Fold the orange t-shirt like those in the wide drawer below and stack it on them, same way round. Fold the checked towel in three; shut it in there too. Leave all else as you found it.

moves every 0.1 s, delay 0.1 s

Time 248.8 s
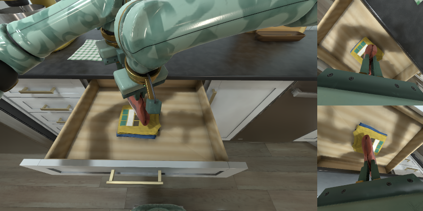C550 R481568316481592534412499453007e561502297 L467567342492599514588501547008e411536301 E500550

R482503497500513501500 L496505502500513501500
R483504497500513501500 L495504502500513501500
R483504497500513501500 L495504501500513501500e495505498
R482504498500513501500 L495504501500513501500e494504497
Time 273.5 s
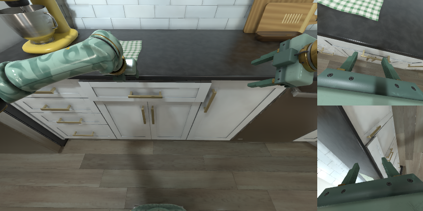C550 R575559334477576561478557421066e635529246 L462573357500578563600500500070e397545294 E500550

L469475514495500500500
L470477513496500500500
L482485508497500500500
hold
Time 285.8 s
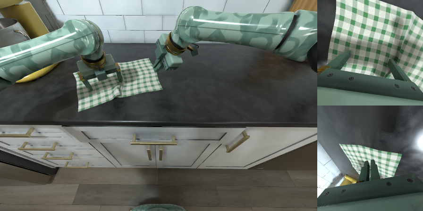C550 R492572362453582532532550420006e577525303 L442584350485595527588501547110e393541292 E500550

R471508510499496501500
R472508510500496501500
R479509508
R486510505501499500500e483505501
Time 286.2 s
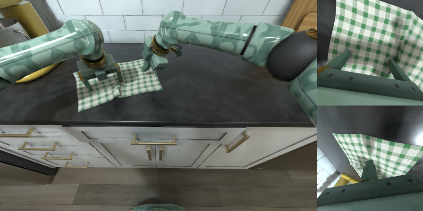C550 R480576366450582528536549421000e564530305 L442584350485595527588501547110e393541292 E500550

R489510504
R491510504
R494508502
R498505501
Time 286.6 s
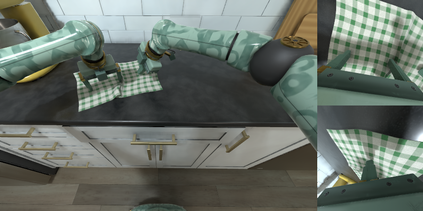C550 R476581368450582529537550421000e558533306 L442584351485595527588501547110e393541292 E500550

R501504500
R501503499
R500502499
hold
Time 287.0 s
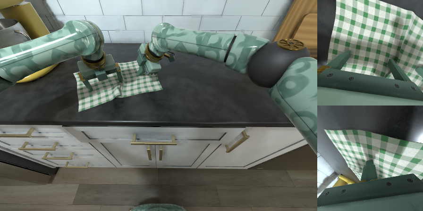C550 R476583368450582529536550421000e558534306 L442584351485595527588501547110e393541292 E500550

hold
R503501504501497499500 L500501500
R505501508503494498500 L500501499500500499500
R506501510504493497500 L500502499
R506501510504493497500
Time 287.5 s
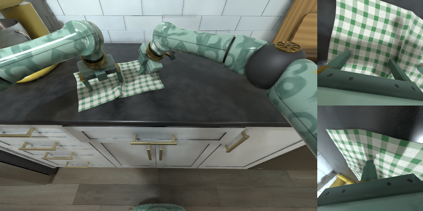C550 R477583371450582529543552426000e557535306 L442584351485595527588500547110e393541292 E500550

R506502510504493498500
R507502510504493498500 L501502499
R508502508505493497500 L508502496499496499500
R509502507505492496500 L516502494497492498500
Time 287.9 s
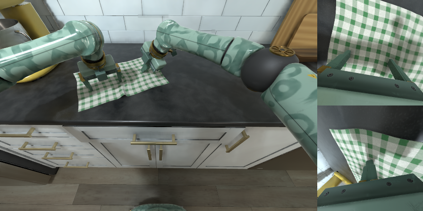C550 R481583376450582529554555436000e557537306 L444584350484595526586501550110e394541293 E500550

R510502506505492497500 L520502493497490497500
R510502505505492497500 L520502492497489497500
R510502504505492497500 L520502492497490497500
R509502505505492497500 L520502493497490497500
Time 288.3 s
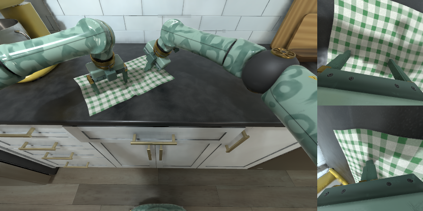C550 R484583378450582529562557446000e558539306 L451584347484597520579500561110e400538296 E500550

R509502505505492496500 L521502493497489497500
R509502505504492496500 L521502493497490497500
R509502504504492497500 L521502493497490497500
R507502503505492497500 L519502494498490497500
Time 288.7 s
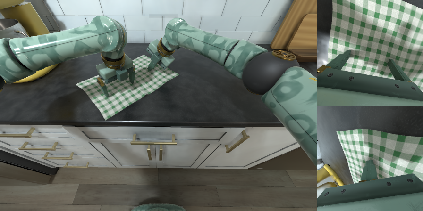C550 R488583380450582529571558459000e559540306 L460584344485598513568500573110e407535300 E500550

R505502502 L512501496499494498500
R502502501
hold
hold
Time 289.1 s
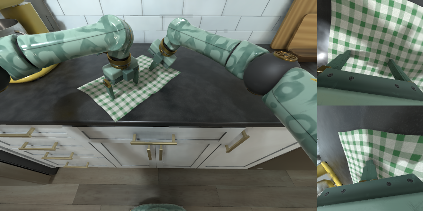C550 R489583380450582529573558463000e559540306 L463584343486598511564500576110e408534300 E500550

R505502501502496498500 L510502498499496498500
R508501502504493497500 L519502495498491497500
R510501502505492497500 L524502493498490497500
R510501502505492497500 L524502494498490497500
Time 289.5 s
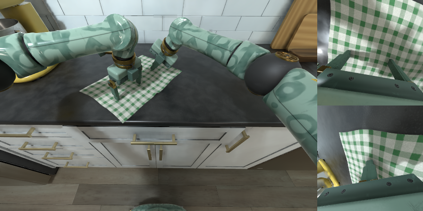C550 R491583381450582529577557472000e561540306 L469585341488599508557500582110e413533302 E500550

R509501502505491497500 L523502494498490497500
R509501501505491496500 L523502494498490496500
R509501501505492496500e507498500 L523502494498490496500
R509501501505492497500e507498500 L523501495498490497500
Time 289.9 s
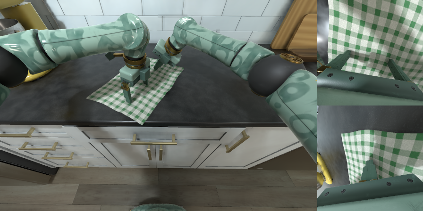C550 R496582381450582529583555489000e564540306 L481584339493600503541500591110e419531304 E500550

R508501501505492497500 L524501495499490497500
R508501500505492497500 L523502495499490496500
R508501498504492497500 L521501495499490497500
R507501498504493497500 L520501495499491498500
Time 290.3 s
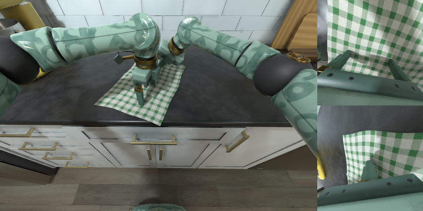C550 R499582381450582529585552501000e567541306 L489585337497600501529500596110e426531305 E500550

R506501498504493497500 L519501495499492498500
R506501498504493497500 L518501495499492498500
R506501497504493497500 L519501496500492498500
R507501497504493497500 L519501496500492498500
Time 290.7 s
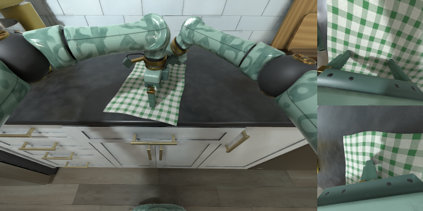C550 R501582380450582529587548513000e570541305 L497585335500600501517500599110e432530305 E500550

R507501497504493498500 L519501496499492498500
R506501497504494498500 L519501496499492498500
R506502496504494497500 L518501496500492498500
R505502496504494497500 L517501496500493498500
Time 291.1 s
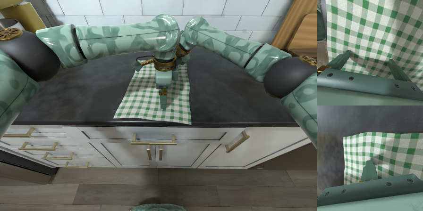C550 R503582379450582529586544525000e573542304 L505585334502600500504499600110e437529306 E500550

R504502498502496498500 L511501498499495499500
R502502499
hold
hold
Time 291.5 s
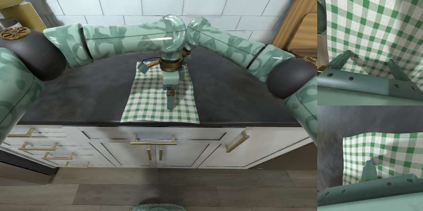C550 R504582378450582529586542529000e574542304 L508585333503600500500500600110e440529306 E500550

R500502496 L500501496
R500502493500499500500 L500501492
R500502490 L500501489
R500502488 L500501487
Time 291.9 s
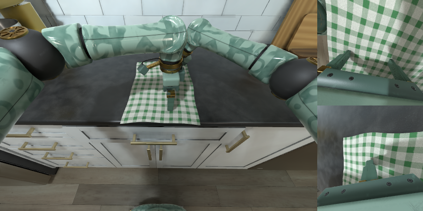C550 R504582376450582529586542529000e577542304 L508585331503600500500500600110e439529306 E500550

R499501487 L499501487
R499501487500500499500 L499501487
R500502489e508496498 L500501488500499500500
R500502491500499500500 L500501491
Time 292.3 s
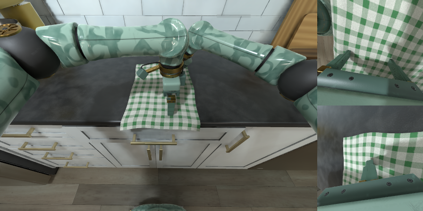C550 R504582371450582529586542530000e581541303 L508585326503600501499499600110e437527305 E500550

R500502494 L500501495499500500500
L500501498
hold
hold
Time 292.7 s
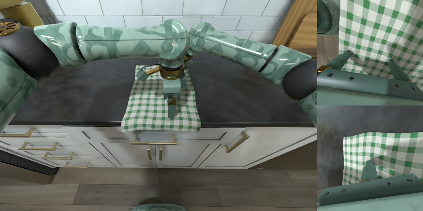C550 R504582370450582529586542530000e582541302 L508585325503600500499500600110e437527305 E500550

hold
R501495499 L500495499
R502489499 L500489499
R502485500 L499485500
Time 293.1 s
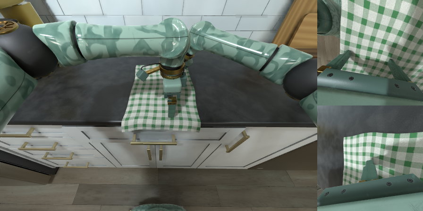C550 R504580369450582529586542530000e583540302 L508582324503600500499500600110e437526305 E500550

R502486499499501500510 L498486499
R505487497497507501508 L493487501500500501500
R510489495495513503507 L488489502500500503500
R512490494494515503500 L486490502500501503500
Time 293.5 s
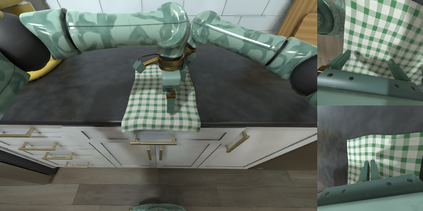C550 R507575368451582530587545520008e585537301 L505577325502600500499500600110e435522304 E500550

R513491495494515503512 L486490502500501503500
R513490495494515504500 L486490502500500503500
R513491494493515504507e511486495 L485490503500500504500
R513491494493515503500e510487495 L486490502500500504500
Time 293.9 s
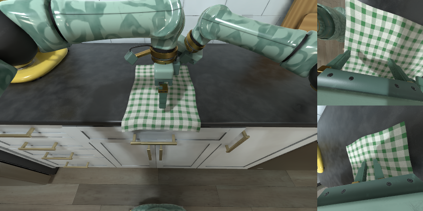C550 R513571366454582533586550494027e591532299 L499573326497600500500500600110e432518303 E500550

R512490494493515503506e509489495 L486489502500500503500
R512490494494515503500 L485489503500500503500
R512491494494515503508 L486490502501501503500
R508494491496515504500 L488494503504501501500
